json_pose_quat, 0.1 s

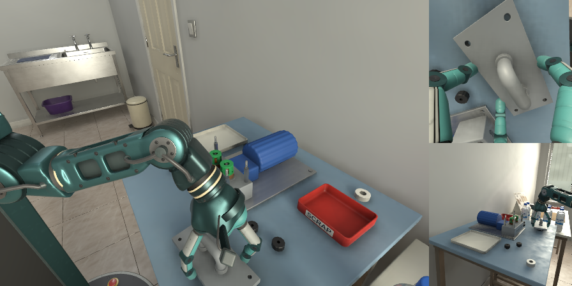R 492 124 35, 0 0 -100, -100 4 0, 91, tips 0 -47 152, 59 34 152, -40 23 152. Base. Camera 591 -112 435, -32 79 -52, 94 33 -6
{"arm": {"position": [0.492, 0.124, 0.035], "rotation": [0.001, 0.694, -0.720, -0.001], "gripper": 0.091, "thumb": [0.000, -0.047, 0.152], "index": [0.059, 0.034, 0.152], "middle": [-0.040, 0.023, 0.152]}, "base": [0.000, 0.000, 0.000]}

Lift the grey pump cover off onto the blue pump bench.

{"arm": {"position": [0.493, 0.124, 0.034], "rotation": [0.000, 0.694, -0.720, 0.001], "gripper": 0.076, "thumb": [0.000, -0.041, 0.152], "index": [0.039, 0.023, 0.153], "middle": [-0.027, 0.016, 0.150]}}
